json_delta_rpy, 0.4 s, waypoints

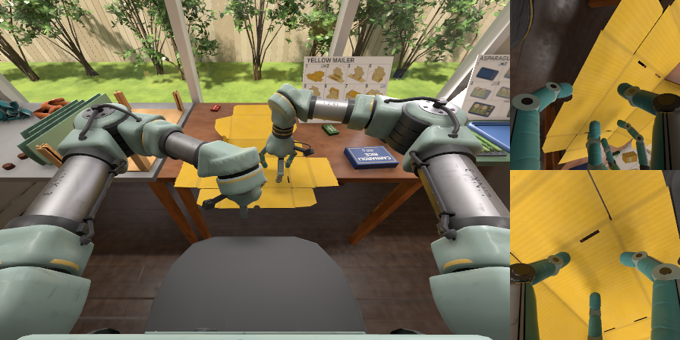R 525 -79 785, -1 0 -100, -50 87 1, 76, tips 0 -46 147, 40 23 146, -40 23 147. L 407 30 801, 44 1 -90, 44 87 22, 69, tips 0 43 146, 37 -21 146, -37 -21 147. Base. Head 0 46. Camera 106 0 1220, 69 0 -72, 0 -100 0

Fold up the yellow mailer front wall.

{"right": {"position": {"x": 76.5, "y": 19.7, "z": -21.7}, "rotation": {"roll": -0.2, "pitch": -0.7, "yaw": 0.2}, "grip": 0.53, "thumb": {"thumb_x": 0.0, "thumb_y": 0.2, "thumb_z": 0.0}, "index": {"index_x": 0.2, "index_y": 0.2, "index_z": 0.0}, "middle": {"middle_x": -0.1, "middle_y": 0.2, "middle_z": 0.1}}, "left": {"position": {"x": 15.9, "y": -12.2, "z": -39.4}, "rotation": {"roll": -0.1, "pitch": -2.2, "yaw": -0.1}, "thumb": {"thumb_x": 0.0, "thumb_y": -0.1, "thumb_z": 0.1}, "index": {"index_x": 0.8, "index_y": -0.6, "index_z": 0.3}, "middle": {"middle_x": -0.3, "middle_y": -0.2, "middle_z": 0.0}}, "base": {"forward": 0.4, "left": 0.1, "turn_left": 0.0}}
